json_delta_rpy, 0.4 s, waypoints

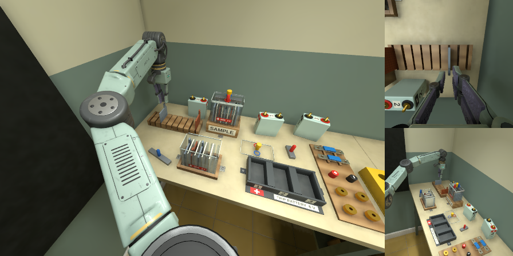R 861 119 137, 0 0 -100, 34 94 0, 16. Base. Head -2 42. Camera 240 -3 497, 74 -3 -67, -3 -100 0

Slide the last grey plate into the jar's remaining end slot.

{"arm": {"position": {"x": 0.8, "y": -0.1, "z": -19.0}, "rotation": {"roll": 0.5, "pitch": 0.0, "yaw": 0.0}}, "base": {"forward": -0.1, "left": 0.1, "turn_left": 0.0}}
